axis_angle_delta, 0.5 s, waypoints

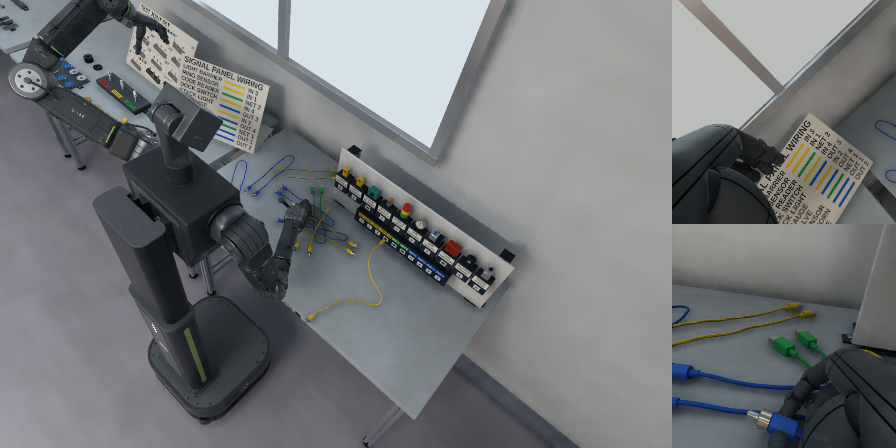R 513 9 9, 12 58 -81, 99 -13 5, 3, tips 14 28 90, 16 49 91, 5 38 53, -9 36 47, -18 35 43. L 289 446 587, 0 0 -100, -100 0 0, 81, tips 13 10 103, 18 -89 104, 3 -90 105, -11 -90 102, -24 -88 86. Base. Camera -333 -715 1390, 52 32 -79, 65 -75 13

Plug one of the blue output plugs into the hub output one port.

right position: -1.3 -9.9 7.8; rotation: 0.80 0.20 -0.56 11.0; gripper: 0.0; thumb: 0.2 0.9 -0.4; index: 0.1 -0.9 -0.5; middle: 0.0 0.0 0.0; ring: 0.0 0.0 0.0; little: 0.0 0.0 0.0
left position: 0.0 -0.1 0.0
base: 0.0 0.0 0.0
